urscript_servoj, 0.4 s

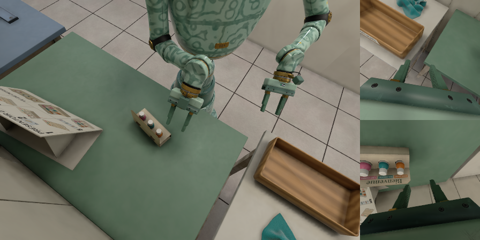R joints -2 -1 -16 121 -1 -109 82, 408 -248 148, 52 -43 -74, 65 76 0, 50. L joints 16 44 -51 122 27 -62 56, 421 144 131, 65 -33 -68, -45 -89 0, 50. Torso joints 451. Base. Camera 676 -355 761, -41 18 -89, 25 96 8
servoj([-0.0326, -0.0104, -0.2835, 2.1142, -0.0148, -1.8962, 1.4354]) # right
rq_move(138) # right
servoj([0.2864, 0.7757, -0.8816, 2.1213, 0.4766, -1.0834, 0.9749]) # left
rq_move(138) # left
set_torso([0.451])
set_base([0.000, 0.000, 0.0000])

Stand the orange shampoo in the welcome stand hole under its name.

halt
